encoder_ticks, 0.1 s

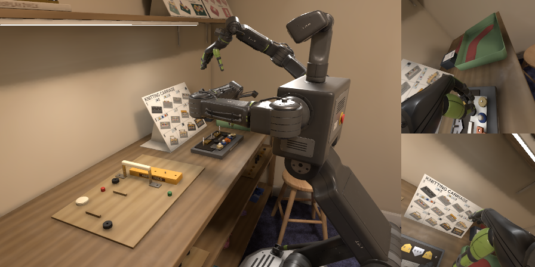R joints 114 35 -78 81 -101 93 -135, 563 -180 384, 0 0 -100, 100 0 0, 96, tips 15 -12 123, 21 106 124, 4 106 125, -13 107 122, -28 104 102. L joints 88 -2 -90 87 62 -62 45, 446 -192 114, 1 1 -100, -65 76 0, 4, tips 15 -36 125, 24 -55 125, 6 -56 126, -10 -42 58, -22 -41 52. Torso joints 364. Base. Camera -205 950 574, 56 -74 -37, -80 -59 -1
3349,2445,1163,2970,898,3108,508,96,15,-12,123,21,106,124,4,106,125,-13,107,122,-28,104,102,3047,2030,1026,3032,2755,1340,2557,4,15,-36,125,24,-55,125,6,-56,126,-10,-42,58,-22,-41,52,364,0,0,2048

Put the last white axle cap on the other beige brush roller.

3349,2444,1163,2970,897,3108,510,96,15,-12,123,21,106,124,4,106,125,-13,107,122,-28,104,102,3011,2003,1010,2985,2743,1384,2513,0,15,-46,122,23,-52,124,6,-51,123,-10,-41,58,-21,-40,53,365,0,0,2048
